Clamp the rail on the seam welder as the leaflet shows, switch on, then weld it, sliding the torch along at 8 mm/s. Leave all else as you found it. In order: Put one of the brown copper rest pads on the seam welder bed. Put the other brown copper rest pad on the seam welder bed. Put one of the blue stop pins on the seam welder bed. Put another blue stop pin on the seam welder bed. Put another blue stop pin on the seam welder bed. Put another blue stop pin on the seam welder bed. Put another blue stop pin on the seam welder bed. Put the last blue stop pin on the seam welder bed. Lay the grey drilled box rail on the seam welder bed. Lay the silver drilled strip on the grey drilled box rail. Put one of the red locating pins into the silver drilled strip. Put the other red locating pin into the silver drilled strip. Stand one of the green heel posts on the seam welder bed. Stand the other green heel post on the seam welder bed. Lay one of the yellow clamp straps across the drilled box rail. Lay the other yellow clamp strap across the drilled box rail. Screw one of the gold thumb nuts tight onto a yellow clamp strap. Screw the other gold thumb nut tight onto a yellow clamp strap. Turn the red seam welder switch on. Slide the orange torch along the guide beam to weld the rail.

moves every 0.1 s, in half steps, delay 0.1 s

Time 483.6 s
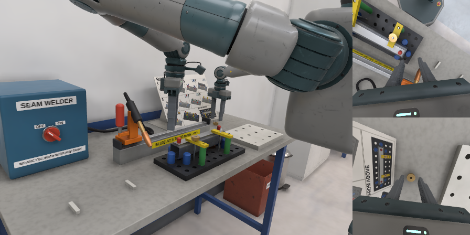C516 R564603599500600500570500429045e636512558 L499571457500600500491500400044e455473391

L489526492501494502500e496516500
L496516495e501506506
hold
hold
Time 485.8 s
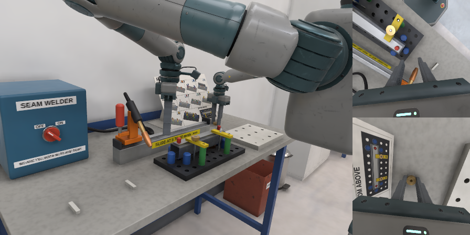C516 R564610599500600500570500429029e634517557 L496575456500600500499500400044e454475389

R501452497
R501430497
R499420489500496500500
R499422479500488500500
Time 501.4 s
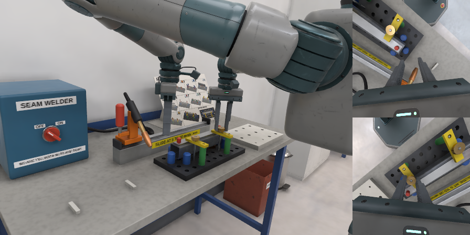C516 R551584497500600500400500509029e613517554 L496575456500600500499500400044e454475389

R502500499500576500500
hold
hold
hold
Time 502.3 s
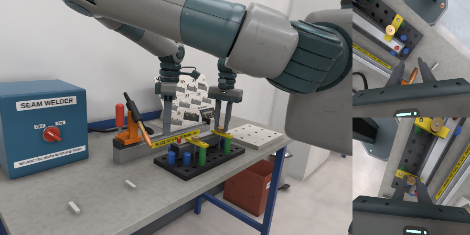C516 R551584497500600500414500551029e614519553 L496575456500600500499500400044e454475389

hold
hold
R504498498500492500500
R504498498500454500500
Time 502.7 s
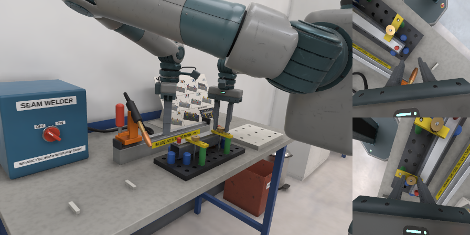C516 R551584497500600500414500551039e614519553 L496575456500600500499500400044e454475389

R502498499500410500500e502486504
R501498497500376500500
R499498498500362500500
R501498497500356500500
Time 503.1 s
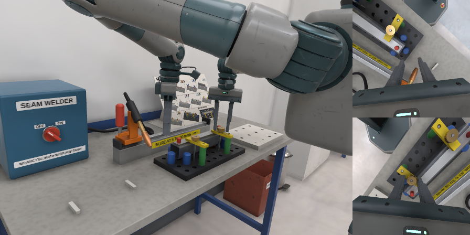C516 R551584497500600500401500514039e614517554 L496575456500600500499500400044e454475389

R502498499501356502500e501484502
R502498499501356502500
R502498499501356502500
R502498499500356500500e502482504
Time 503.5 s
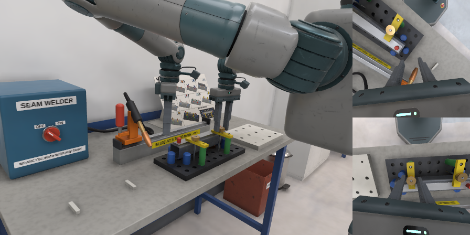C516 R551584497500600500422500437039e613515554 L496575456500600500499500400044e454475389

R502498499500356500500
R502498499500356500500
R502498499500356500500
R502498499500356500500e498482501
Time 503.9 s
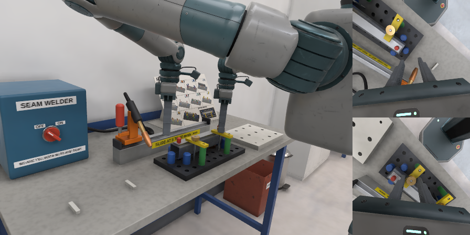C516 R551584497500600500503500400039e613512554 L496575456500600500499500400044e454475389

R502498499500356500500
R501498497500356500500
R501498497500356500500
R501498497500356500500e498486501
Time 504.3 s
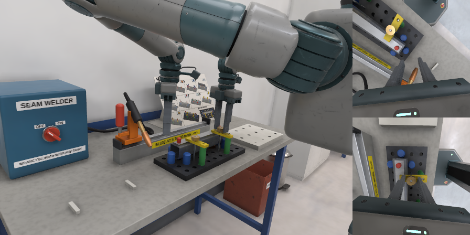C516 R551584497500600500575500434039e613509554 L496575456500600500499500400044e454475389

R502500499500356500500
R502498499500354500500
R502498499500354500500
R502498499500356500500e498484501
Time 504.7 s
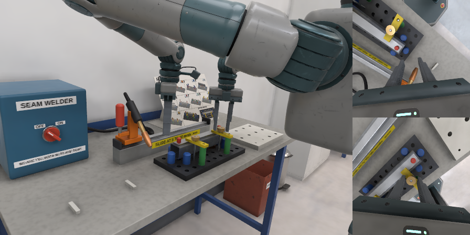C516 R551584497500600500600500501039e613507554 L496575456500600500499500400044e454475389

R502498499500356500500
R501498497500356500500
R501498497501356502500
R502498499501356502500e497486499
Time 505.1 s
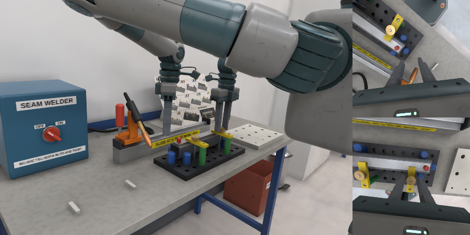C516 R551584497500600499567500574039e612505554 L496575456500600500499500400044e454475389

R502498499503356501500
R502498499502356499500
R501498497500362500500
R502498499500402500500
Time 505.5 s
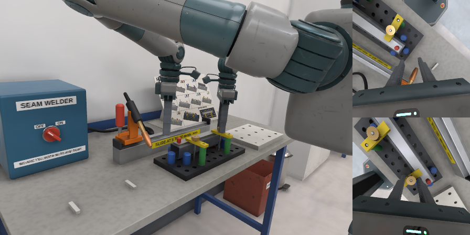C516 R551584497500600500481500598039e612503554 L496575456500600500499500400044e454475389

R502498499500446500500
hold
hold
hold
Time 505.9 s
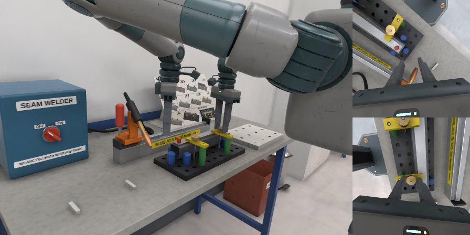C516 R551584497500600500450500587039e612502554 L496575456500600500499500400044e454475389

hold
R502500499500500500461
hold
hold
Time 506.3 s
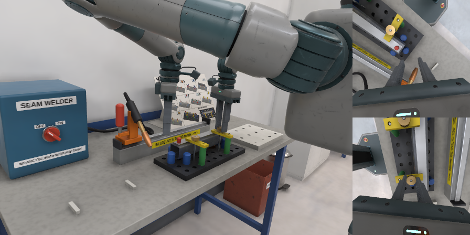C516 R551584497500600500450500587029e612502554 L496575456500600500499500400044e454475389

hold
R502500499500524500500
R502500499500568500500e500504500
R502500499500610500500
R502500499500634500500
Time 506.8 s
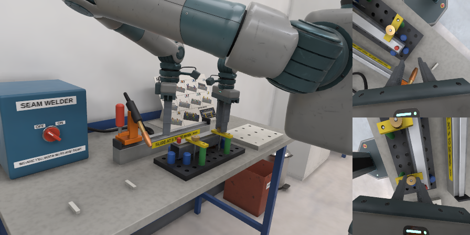C516 R551584497500600500469500595029e612503554 L496575456500600500499500400044e454475389

R502500499500642500500e503512501
R502500499500644500500
R502500499500644500500
R502500499500644500500
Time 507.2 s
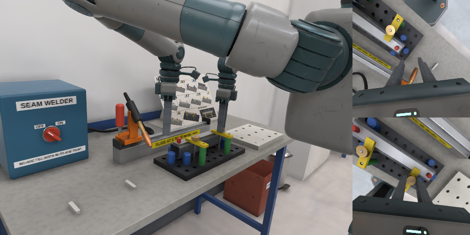C516 R551584497500600500546500589029e612504554 L496575456500600500499500400044e454475389

R502500499500644500500e503512501
R502500499500644500500
R502500499500644500500
R502500499500644500500
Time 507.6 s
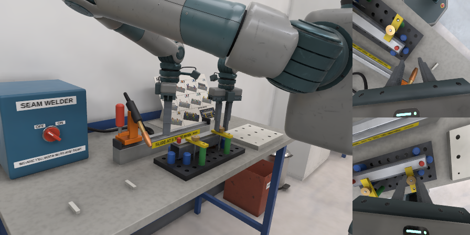C516 R551584497500600500596500526029e612506554 L496575456500600500499500400044e454475389

R502500499500646500500e503512501
R502500499500646500500
R502500499500644500500
R502500499500644500500
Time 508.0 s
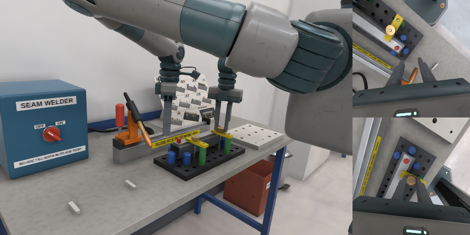C516 R551584497500600500585500447029e613508554 L496575456500600500499500400044e454475389

R502500499500644500500
R502500499500644500500e502518499
R502500499500644500500
R502500499500644500500e503510501
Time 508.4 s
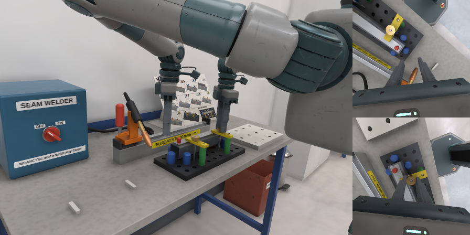C516 R551584497500600500509500400029e613512554 L496575456500600500499500400044e454475389

R502500499500646500500
R502500499498646501500
R502500499498644501500
R502500499500644500500e504520500
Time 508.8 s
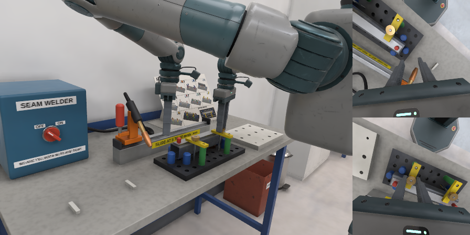C516 R551584497500600500440500420029e613514554 L496575456500600500499500400044e454475389

R502500499500644500500
R502500499500644500500
R502500499500644500500e501518497
R502500499500644500500
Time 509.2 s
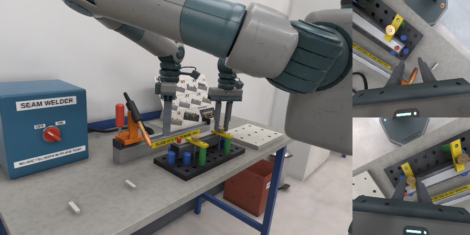C516 R551584497500600500401500489029e614517554 L496575456500600500499500400044e454475389

R502500499500620500500
R502500499500576500500
R502500499500536500500
hold
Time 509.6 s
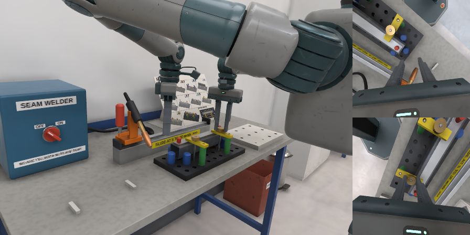C516 R551584497500600500413500549029e614520553 L496575456500600500499500400044e454475389

hold
hold
R502500499500500500510
hold
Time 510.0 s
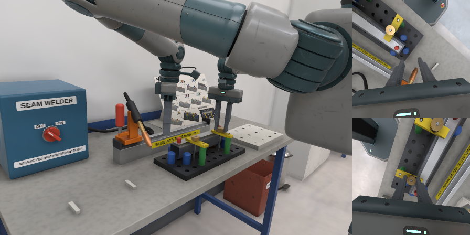C516 R551584497500600500414500551029e614520553 L496575456500600500499500400044e454475389

hold
hold
R501498497500492500500
R501498497500454500500e499488503
R501498497500410500500
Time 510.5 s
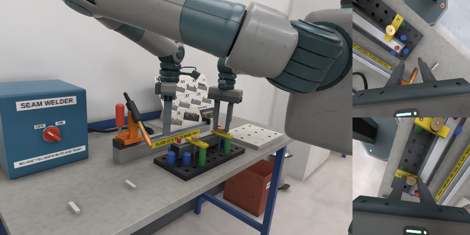C516 R551584497500600500413500549039e614520553 L496575456500600500499500400044e454475389

R502498499500376500500
R501498497500362500500
R502498499501358502500e498482501
R502498499501356502500
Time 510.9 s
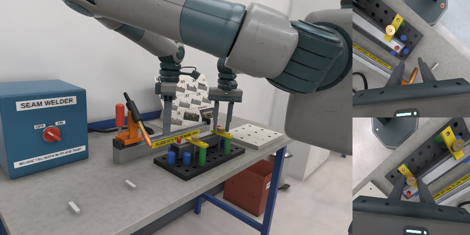C516 R551584497500600500401500484039e613517554 L496575456500600500499500400044e454475389

R502498499500356500500
R502498499500356500500
R502498499500356500500e498484501
R501498497500356500500
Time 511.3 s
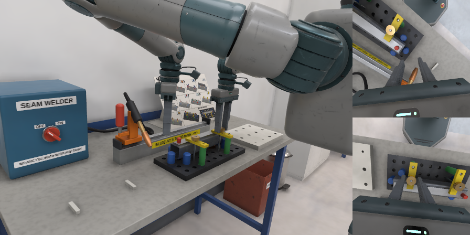C516 R551584497500600500444500417039e613514554 L496575456500600500499500400044e454475389

R501498497500356500500
R501498497500356500500e499482503
R502498499500356500500
R502498499500358500500
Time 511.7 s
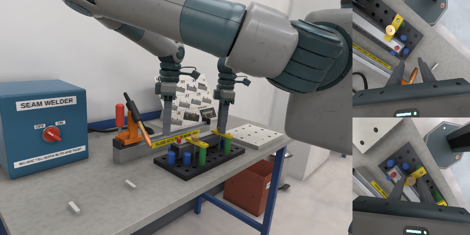C516 R551584497500600500523500403039e613511554 L496575456500600500499500400044e454475389

R504498498500358500500
R502498499500356500500e501486502
R502498499500356500500
R502498499500356500500
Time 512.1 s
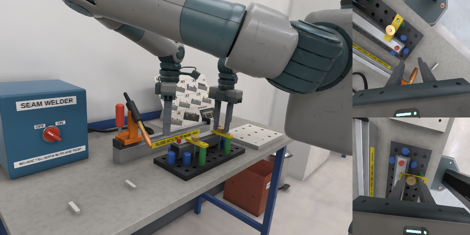C516 R551584497500600500581500442039e613510554 L496575456500600500499500400044e454475389

R501498497500356500500e498484501
R501498497500356500500
R502498499500356500500
R502498499500356500500
